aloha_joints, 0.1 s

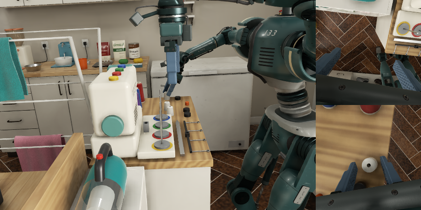R joints 105 98 -124 109 -99 45 1, 405 -475 39, 46 9 -88, 21 -98 1, 49. L joints 133 43 -121 77 -61 97 -167, 501 306 328, 0 0 -100, -25 -97 0, 110. Torso joints 438. Base. Camera 618 960 480, -10 -94 -33, -99 13 -5
[2.321, 0.751, -2.116, 1.352, -1.064, 1.701, -2.914, 1.00, 1.825, 1.709, -2.160, 1.899, -1.733, 0.779, 0.019, 0.44, 0.438, 0.000, 0.000, 0.000]

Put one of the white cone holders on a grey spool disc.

[2.321, 0.751, -2.116, 1.352, -1.064, 1.701, -2.914, 1.00, 1.815, 1.701, -2.169, 1.891, -1.736, 0.759, 0.021, 0.23, 0.438, 0.000, 0.000, 0.000]
